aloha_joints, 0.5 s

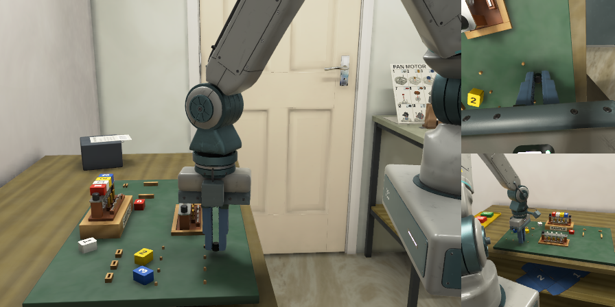R joints -44 40 -34 120 42 32 65, 473 125 36, 0 0 -100, -100 -8 0, 11. Torso joints 521. Base. Camera 347 778 354, 15 -96 -25, -99 -15 0
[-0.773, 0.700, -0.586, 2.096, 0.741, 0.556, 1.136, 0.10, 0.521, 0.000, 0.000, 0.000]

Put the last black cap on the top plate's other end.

[-0.663, 0.645, -0.683, 2.018, 0.638, 0.694, 1.015, 0.00, 0.521, 0.000, 0.000, 0.000]
